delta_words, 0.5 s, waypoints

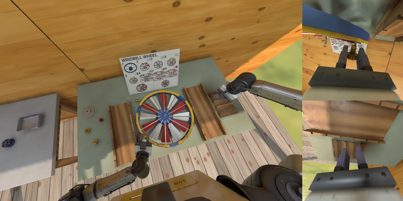R 441 608 265, -1 100 0, -56 -1 83, 22. L -39 690 25, 7 50 86, -100 1 7, 27. Base. Head -15 69. Camera 801, 0 93 36, 100 0 0

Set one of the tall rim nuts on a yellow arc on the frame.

R near 1 L left 1 near 2 tipnear 1 close 26
